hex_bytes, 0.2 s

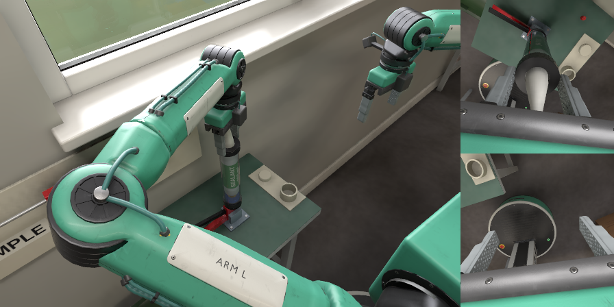R 360 503 639, -1 100 0, 83 1 55, 110. L -31 514 543, 0 100 0, 48 0 88, 58. Base. Camera 844, -4 71 70, 100 5 0

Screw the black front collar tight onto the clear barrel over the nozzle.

8008008008008008000007FD7FC7FF7FF7FED7D901800800800
